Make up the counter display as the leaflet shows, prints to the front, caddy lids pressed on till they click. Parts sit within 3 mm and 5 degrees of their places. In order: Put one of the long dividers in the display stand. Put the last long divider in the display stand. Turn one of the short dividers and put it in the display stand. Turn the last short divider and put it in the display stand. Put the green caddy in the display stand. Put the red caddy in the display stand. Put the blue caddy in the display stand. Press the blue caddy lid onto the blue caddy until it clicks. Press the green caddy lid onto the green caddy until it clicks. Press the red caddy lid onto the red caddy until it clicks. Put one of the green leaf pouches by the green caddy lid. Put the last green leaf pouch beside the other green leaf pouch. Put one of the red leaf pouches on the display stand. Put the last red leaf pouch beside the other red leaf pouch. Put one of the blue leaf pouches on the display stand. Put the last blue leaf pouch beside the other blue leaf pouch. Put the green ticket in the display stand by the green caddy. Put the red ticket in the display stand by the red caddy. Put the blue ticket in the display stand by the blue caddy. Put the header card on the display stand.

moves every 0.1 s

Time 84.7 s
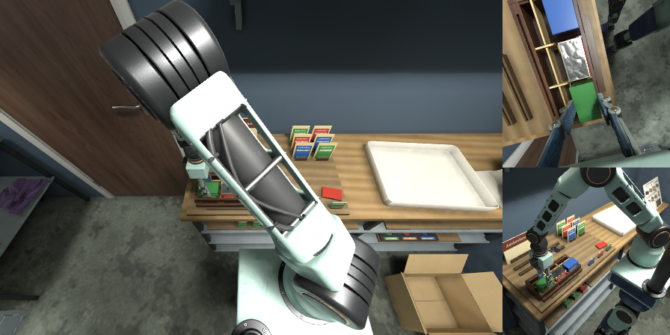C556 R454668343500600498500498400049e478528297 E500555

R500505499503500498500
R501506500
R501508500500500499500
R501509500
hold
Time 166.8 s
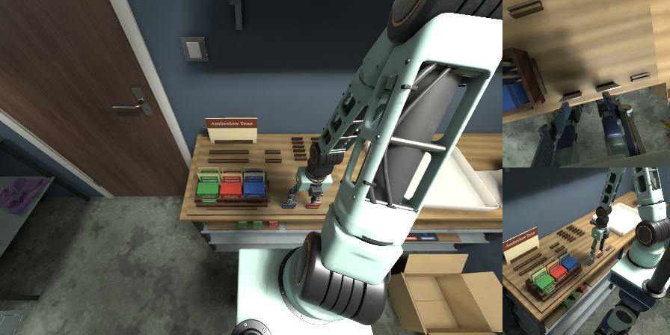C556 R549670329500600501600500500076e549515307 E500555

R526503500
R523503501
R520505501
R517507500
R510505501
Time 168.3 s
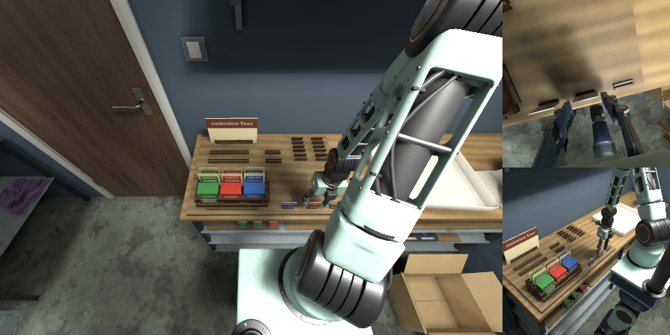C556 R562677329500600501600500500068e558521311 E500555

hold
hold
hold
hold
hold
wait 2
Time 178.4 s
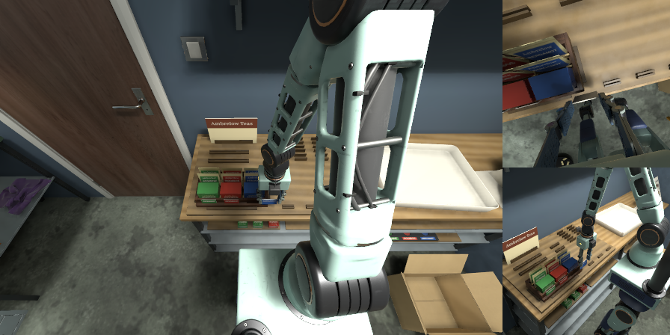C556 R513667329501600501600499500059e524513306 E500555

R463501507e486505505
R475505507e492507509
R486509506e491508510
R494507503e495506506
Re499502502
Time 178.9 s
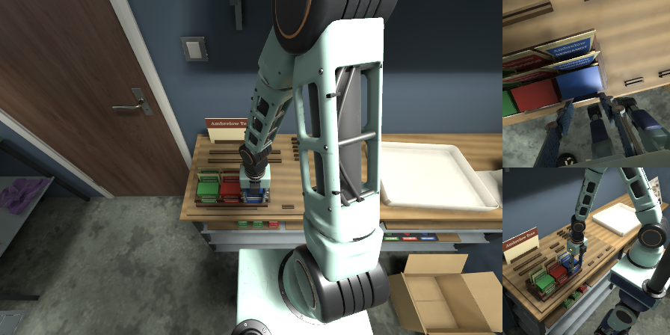C556 R501670332500600501600500500059e517516310 E500555

hold
hold
hold
R500501501
R500502501
R500504501
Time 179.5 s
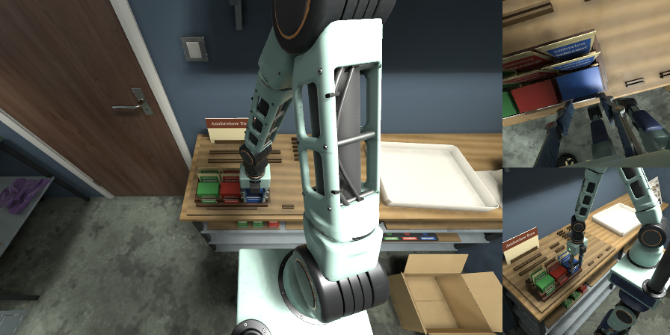C556 R501670332500600501600500500059e517517310 E500555

R501505500
R501505500
R500505500
R500505500
R500506499
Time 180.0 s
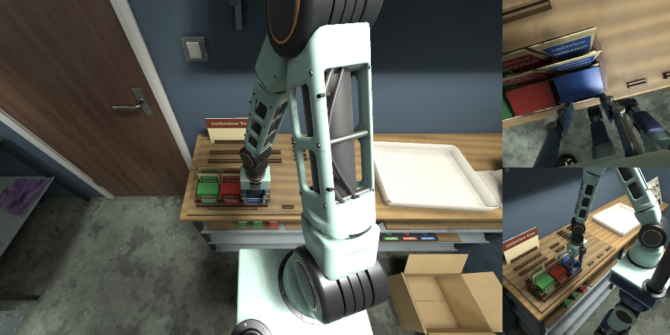C556 R501673332500600501600500500059e516519312 E500555

R500506499
R500505500
hold
R500500500
hold
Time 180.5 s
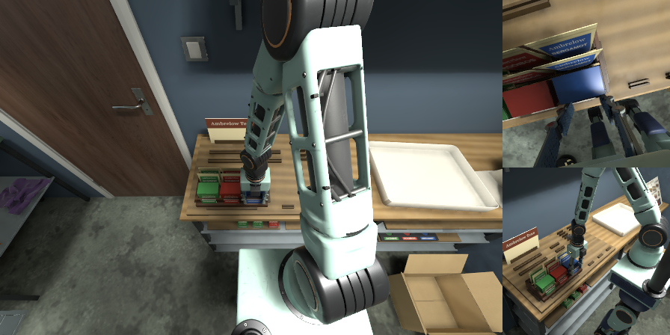C556 R501675332500600501600500500059e514520313 E500555

hold
hold
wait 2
R500500500500500500511
hold
hold
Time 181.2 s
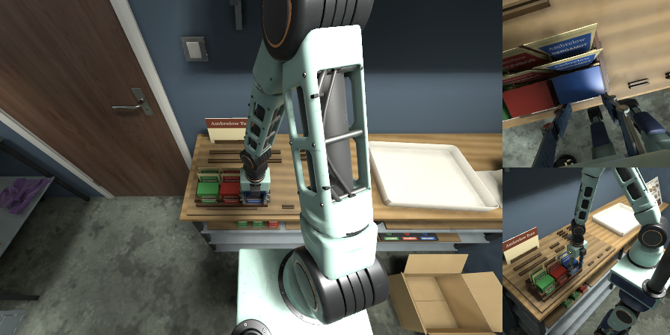C556 R501675332500600501600500500070e514520313 E500555

hold
hold
hold
hold
R500488500
R500476501
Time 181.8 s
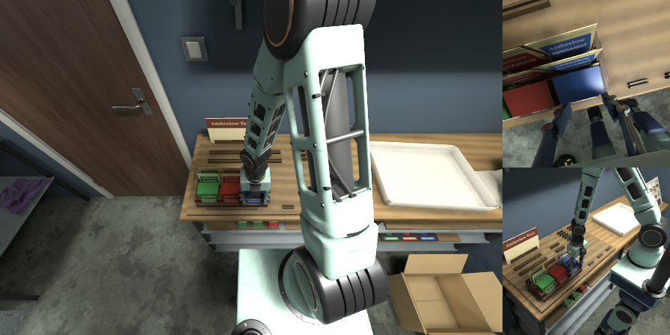C556 R501673332500600501600500500070e516519312 E500555

R499467503500502500500
R498465507500504500496
R495468517500508500500
R492474527499513500493
R488482541499520500500
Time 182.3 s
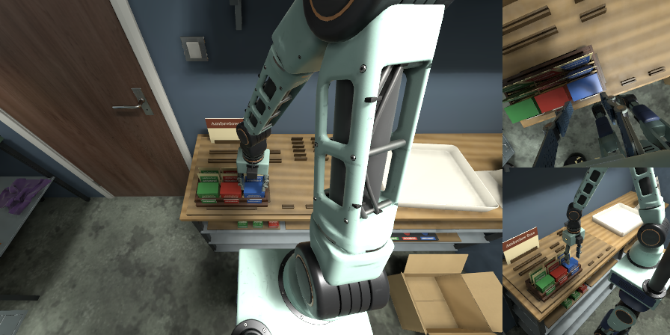C556 R499655339500600501599500487062e523510301 E500555

R486488550500525500495
R484491553500526500500
R484491553500526500494
R485491553501527501500
R485491552501526501494
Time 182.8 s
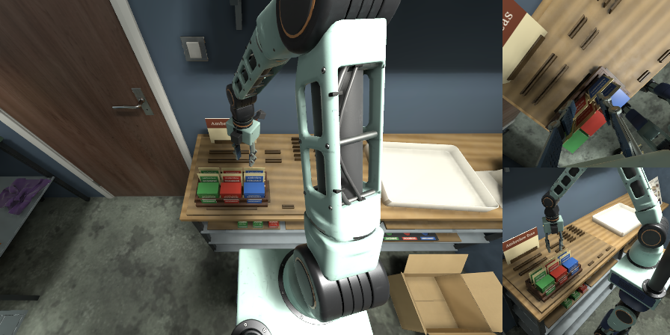C556 R491649367500600500581500442051e518518311 E500555

R485490553501526500500
R485491553501526500495e487524523
R485491553501527500500e488527524
R485491553501526500495
R484490553501526500500
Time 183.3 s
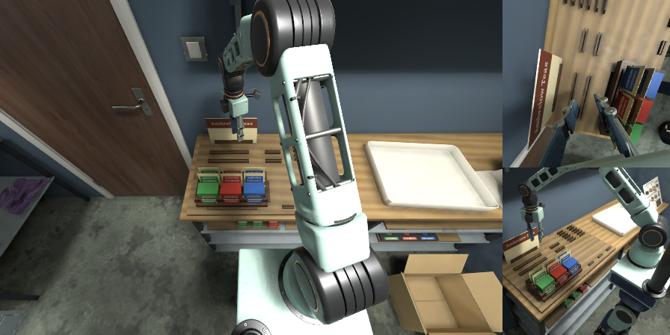C556 R483644396500600499543499410036e510532325 E500555

R485490553501526500495
R486492549502524500500
R488495543502521500500
R491500531501515500500
R494506519501509501500
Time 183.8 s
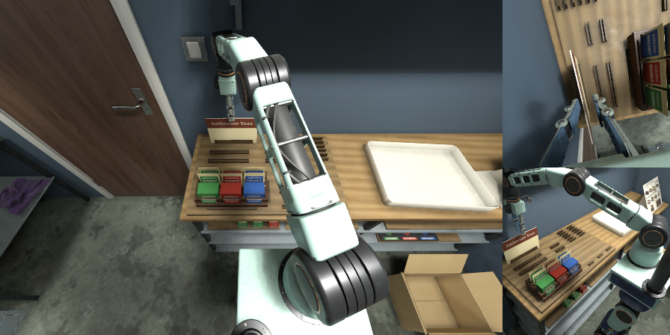C556 R477641420501600499503499400031e504558338 E500555

R498506509
hold
hold
R499500501
hold
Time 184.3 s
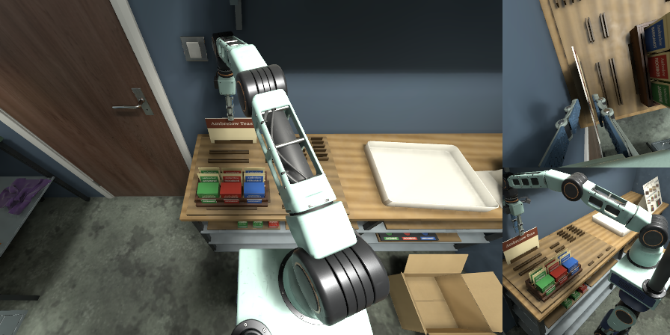C556 R476642422500600500499500400031e503562339 E500555

hold
R500507498502500499493
R500515496503500499483
R500518497
R501517500
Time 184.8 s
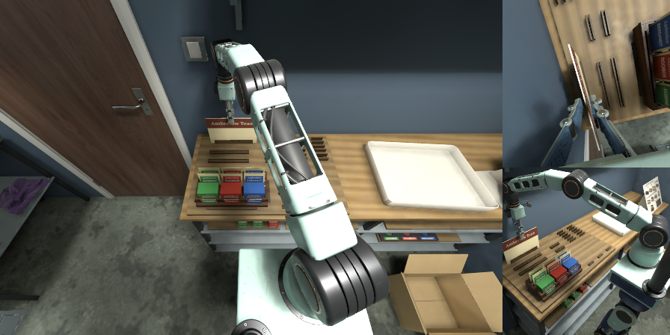C556 R476647421501600503500503400014e503559338 E500555

R500511501
hold
hold
R500500500500500500486
hold
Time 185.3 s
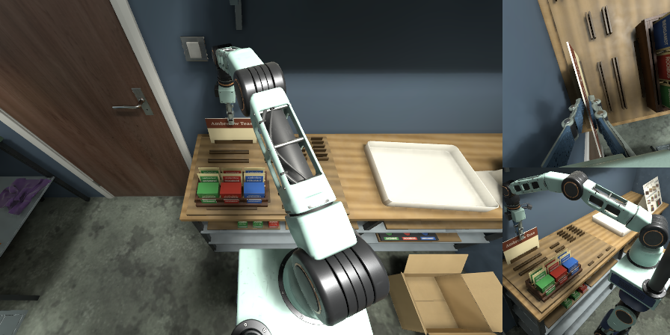C556 R476650421501600503500503400014e502560338 E500555

hold
hold
hold
hold
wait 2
R500490500
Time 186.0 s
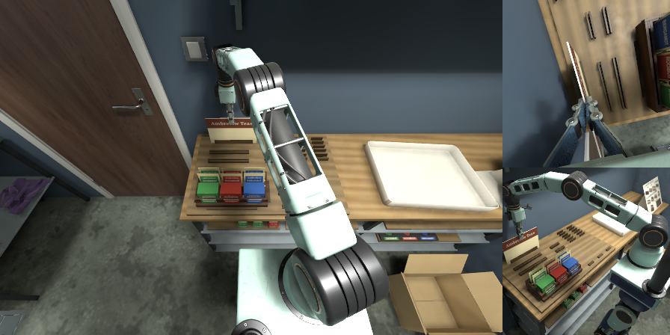C556 R476650421501600503500503400002e502560338 E500555

R500480500
R500473497
R501473492
R501480479
R502489466499500500500
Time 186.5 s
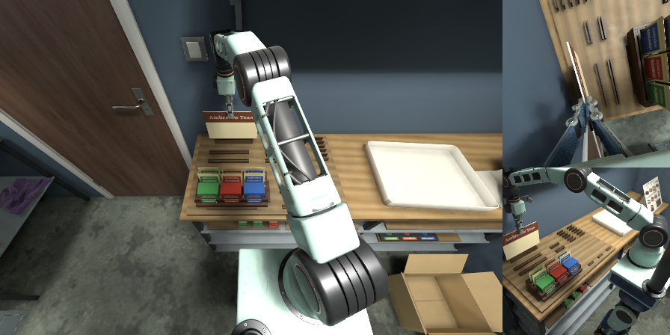C556 R476638417500600503499503400002e503549333 E500555

R502494456
R502495451
R503495448
R503495448498500500500
R503496449
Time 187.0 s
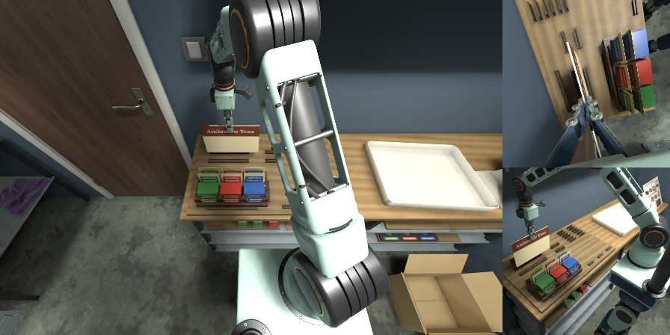C556 R477636391500600503500503400002e505525316 E500555

R503496449497500499500
R503496452e509477473
R502498458
R502504471
R501508484
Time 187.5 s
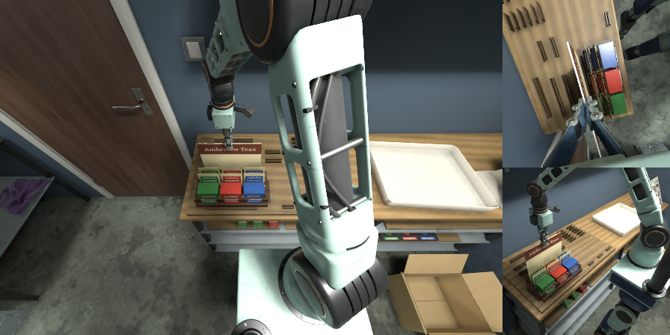C556 R478635367500600501500501400002e508514303 E500555

R500507494
hold
R500500500
hold
R500500500
R500501500
R500503500
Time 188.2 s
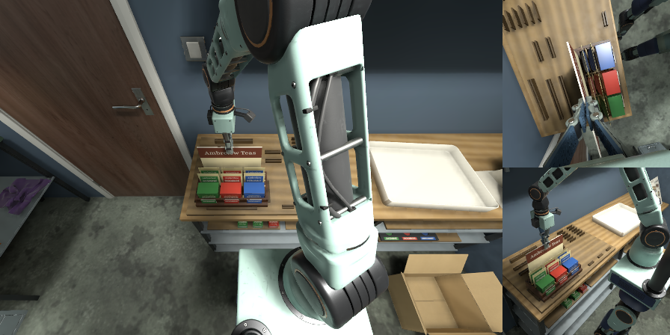C556 R478637365501600500500500400002e508514302 E500555

R500505500
R500505500
R500505500
R500505500
R500505501
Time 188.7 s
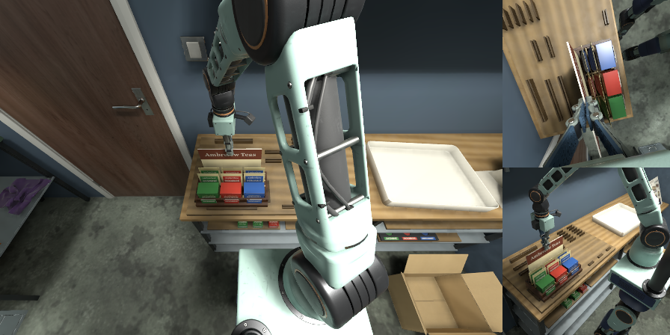C556 R478639366501600500500500400002e507515304 E500555

R500505502499500500500
R500505502
R500505502
R500505502
R500505501499500500500
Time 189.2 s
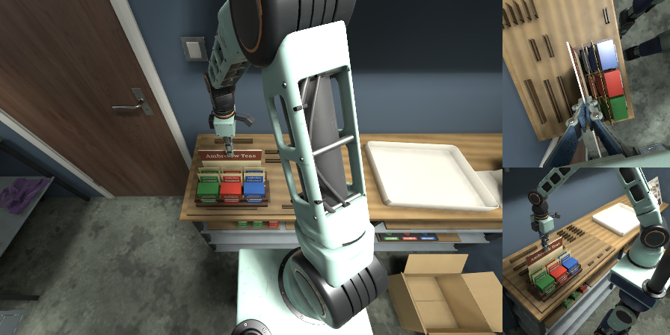C556 R478643366501600499500499400002e506517306 E500555

R500505501
R500505501
R500505500
R500505500
hold
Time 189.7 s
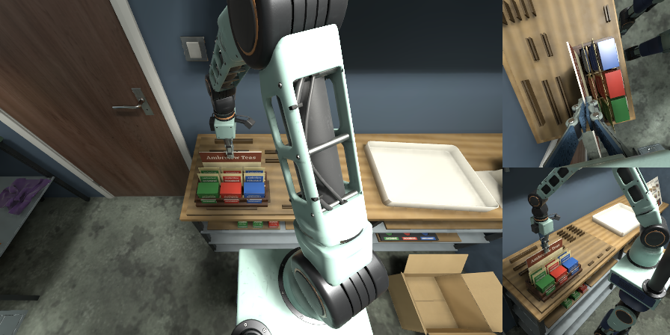C556 R478645367501600498500498400002e506518308 E500555

R500501500
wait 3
R500501499
hold
R500501499500500500514
R500501500
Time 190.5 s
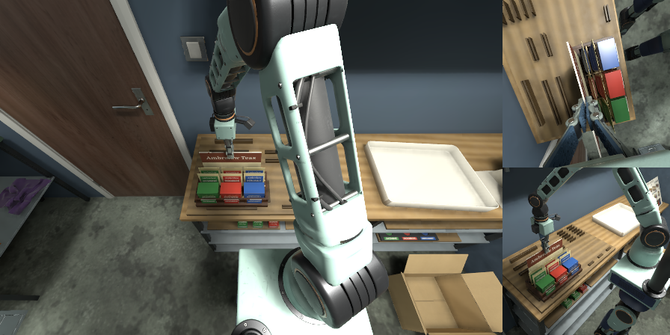C556 R478646366501600499500499400006e506518308 E500555

hold
hold
hold
hold
R500491500500500500503
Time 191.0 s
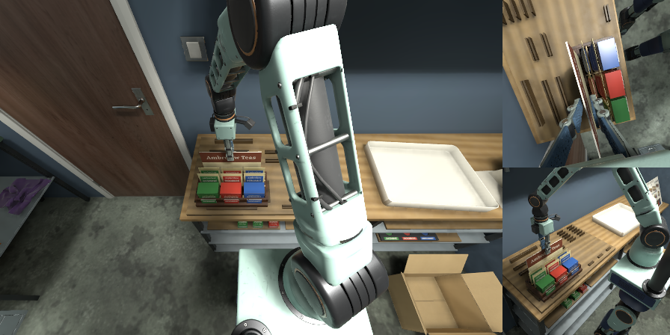C556 R478645366501600498500498400020e506518308 E500555

R500480500500500500510
R502469498
R506465495500500500512
R514467489
R522475482500500500518
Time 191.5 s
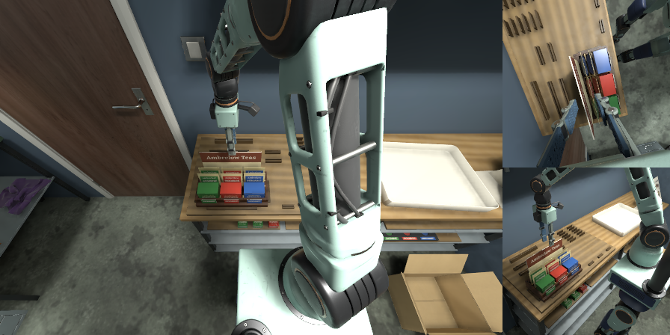C556 R483629363500600499500499400044e511511299 E500555

R528483477
R530490475499500500512
R525494478
R518496484
R509498492
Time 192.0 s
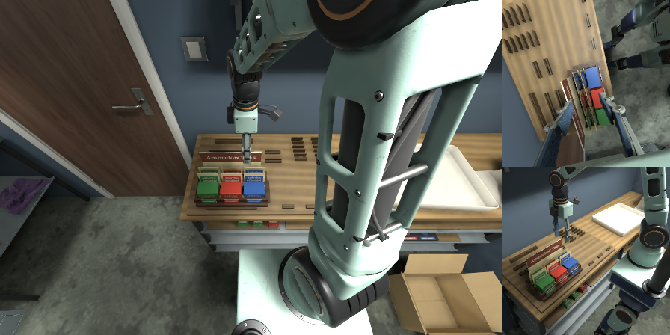C556 R495624352500600499500499400060e519504286 E500555

R503500498
hold
hold
hold
hold
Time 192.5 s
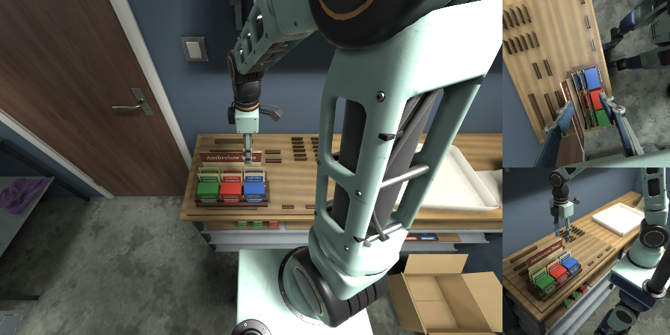C556 R496625352500600498500498400060e520504286 E500555

hold
hold
hold
hold
hold
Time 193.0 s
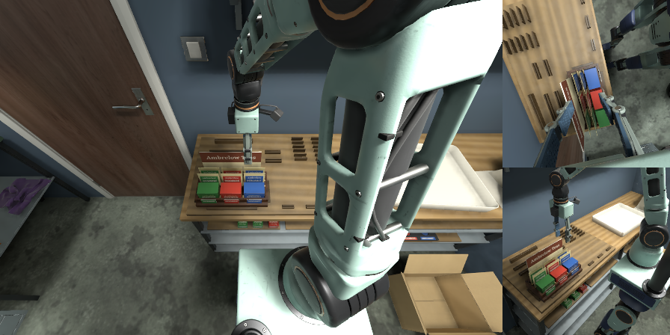C556 R496625352500600498500498400060e519504286 E500555

done
